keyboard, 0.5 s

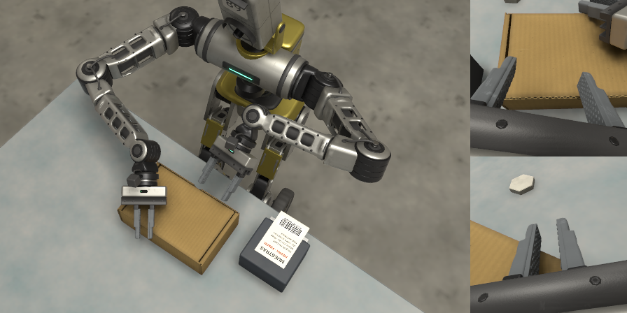R -178 1309 473, 1 41 -91, -100 -2 -2, 20. L -3 1251 578, -48 57 -67, -72 17 67, 70. Base. Camera 1403, 3 88 47, 100 -4 0

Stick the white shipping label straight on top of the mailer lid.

R> r29 w29 i5 q11 j2 L> d51 r27 s35 k8 e16 l10
